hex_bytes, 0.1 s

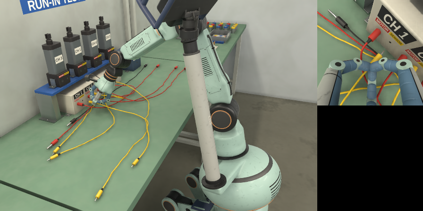R -316 590 1120, -55 83 -1, 11 9 99, 0, tips 0 -7 133, 7 3 129, -5 8 134. Base. Camera 631, -1 48 88, 100 3 0

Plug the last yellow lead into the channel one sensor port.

800805803800800800FFF8007EA81681A80D81B7E5810823800800800
